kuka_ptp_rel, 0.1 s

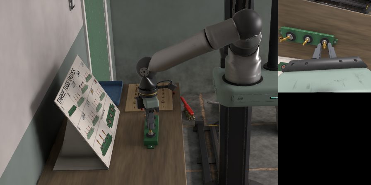R joints 2 61 -70 111 67 63 153, 340 -376 71, 0 0 -100, 96 26 0, 21. Torso joints 521. Base. Camera 1824 -294 893, -90 -7 -42, -5 100 -6

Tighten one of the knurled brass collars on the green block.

GRIP(21.5)
